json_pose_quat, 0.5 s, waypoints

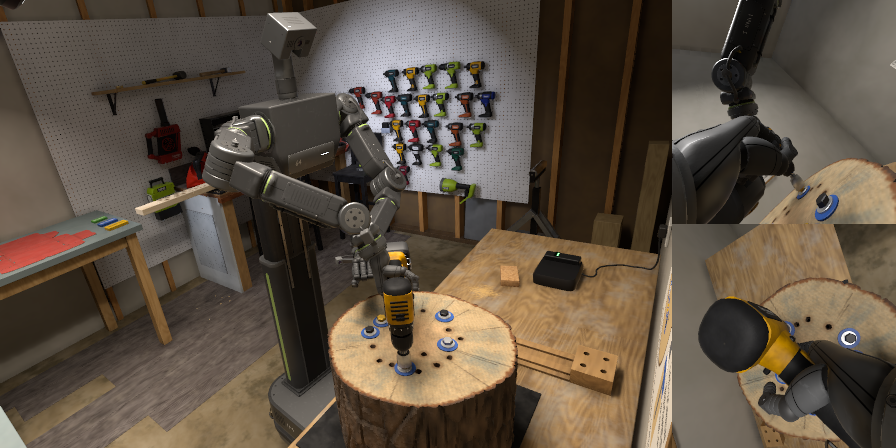R 680 -235 1096, 83 43 -36, -18 -41 -89, 6, tips 28 27 94, 20 56 85, 4 36 75, -8 29 69, -25 42 67. L 514 -230 1040, 55 -61 -57, -38 43 -82, 0, tips 29 -55 86, 17 -35 54, 5 -34 54, -8 -32 49, -18 -31 45. Base. Camera 1113 -817 1566, -69 61 -38, 70 71 -12
{"right": {"position": [0.680, -0.235, 1.096], "rotation": [0.436, -0.759, 0.327, -0.358], "gripper": 0.006, "thumb": [0.028, 0.027, 0.094], "index": [0.020, 0.056, 0.085], "middle": [0.004, 0.036, 0.075], "ring": [-0.008, 0.029, 0.069], "little": [-0.025, 0.042, 0.067]}, "left": {"position": [0.514, -0.230, 1.040], "rotation": [0.166, -0.315, 0.829, -0.431], "gripper": 0.000, "thumb": [0.029, -0.055, 0.086], "index": [0.017, -0.035, 0.054], "middle": [0.005, -0.034, 0.054], "ring": [-0.008, -0.032, 0.049], "little": [-0.018, -0.031, 0.045]}, "base": [0.000, 0.000, 0.000]}

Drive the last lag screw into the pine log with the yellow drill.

{"right": {"position": [0.677, -0.236, 1.100], "rotation": [0.429, -0.768, 0.329, -0.343], "gripper": 0.000, "thumb": [0.026, 0.068, 0.073], "index": [0.015, 0.038, 0.042], "middle": [0.004, 0.037, 0.041], "ring": [-0.009, 0.034, 0.038], "little": [-0.019, 0.034, 0.037]}, "left": {"position": [0.513, -0.229, 1.040], "rotation": [0.165, -0.315, 0.828, -0.433], "thumb": [0.029, -0.056, 0.086], "ring": [-0.008, -0.032, 0.050], "little": [-0.018, -0.032, 0.046]}}
